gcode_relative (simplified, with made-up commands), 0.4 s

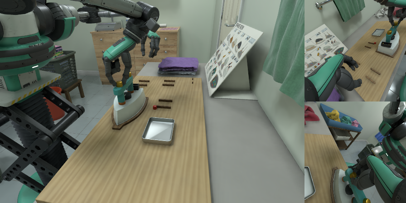R 443 -44 154, -3 -2 -100, -83 -56 3, 6, tips 12 32 124, 15 61 125, 7 45 63, -10 42 56, -22 42 51. L 452 312 155, -13 -23 -96, -87 49 0, 36, tips 15 -21 125, 24 -73 126, 7 -72 126, -10 -40 66, -21 -39 59. Base. Camera 669 -532 364, -21 85 -48, 98 21 -4

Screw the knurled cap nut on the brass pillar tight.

T1 G91 G1 X0.2 Y-0.8 Z-0.3 A-0.2 B0.0 C-16.1 S0.0
T2 G91 G1 X0.0 Y0.0 Z0.0 A0.0 B0.0 C0.0 S36.4
